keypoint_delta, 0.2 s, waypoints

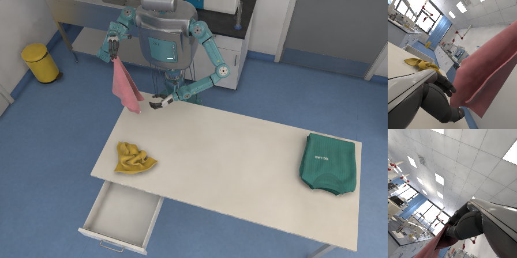R -467 1276 1243, 5 46 -88, 2 -89 -46, 0, tips 16 40 125, 22 52 126, 4 49 126. L -323 1712 1272, -94 17 28, 29 0 96, 40, tips 15 -20 124, 21 -74 125, 4 -74 125. Base. Camera 2678, -3 85 52, 100 3 0

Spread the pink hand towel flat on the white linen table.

R500500500t503538480i496475487m502487491 L454503488513481526499482521t500500500i500500500m500500500 B500500500
